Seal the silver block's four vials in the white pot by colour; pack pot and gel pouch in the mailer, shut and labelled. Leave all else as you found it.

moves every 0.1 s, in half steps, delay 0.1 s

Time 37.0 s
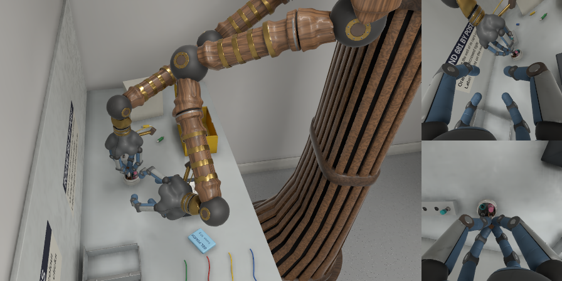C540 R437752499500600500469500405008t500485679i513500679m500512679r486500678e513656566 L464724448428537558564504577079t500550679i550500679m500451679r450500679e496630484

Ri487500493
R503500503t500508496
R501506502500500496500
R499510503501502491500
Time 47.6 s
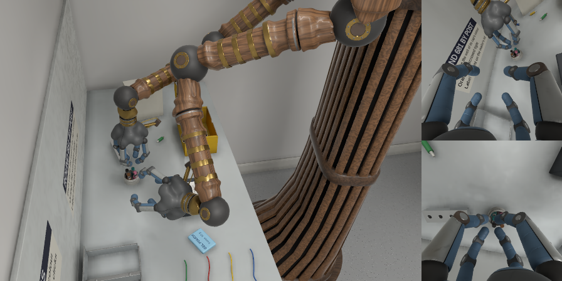C540 R440750510499600500469500405026t500477679i522500678m500523679r478499679e518662579 L464724448428537558564504577079t500550679i550500679m500451679r450500679e496630484

R501450615499470498500t500482500i519500500m500519500r481501500e511506587
R503456620501466497500t500482500i519500500m500520500r481501500e514504585
R501454621501466497500t500482500i519500500m500519500r480500500e515498583
R501454621501466497500t500486500i516500500m500515500r484500500e516494580
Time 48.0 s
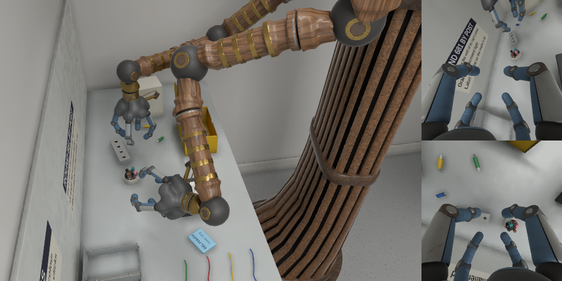C540 R439737535499600499493499400077t500451679i547500679m500548679r453500679e521665599 L464724449428537558564504577079t500550679i550500679m500451679r450500679e496630484

R501456621502466499500e516490578
R501456621502466499500e515486576
R499454622501466497500e511478573
R499454620501466497500e511474571
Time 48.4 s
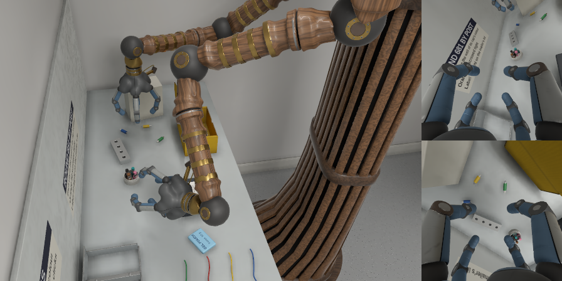C540 R439728558499600500515500401099t500441679i559500679m500559679r441500679e527664617 L464724449428537558564504577079t500550679i550500679m500451679r450500679e496630484

R495456622501466497500
R492456620501466497500
R491454619500468500500
R491456617500468500500
